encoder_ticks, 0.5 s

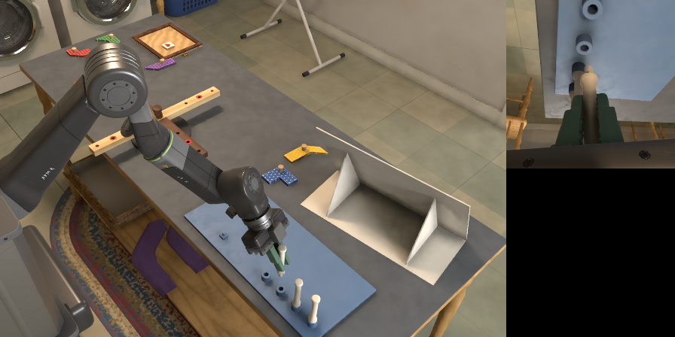R joints 113 58 86 -57 27 101, -295 -530 127, -48 -14 -87, 28 -96 1, 13. Torso joints 541. Camera -813 -10 1128, 56 -46 -69, -64 -77 0
3331,2708,3029,1395,2358,3200,13,541

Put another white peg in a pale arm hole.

3215,2643,3063,1438,2364,3119,0,541
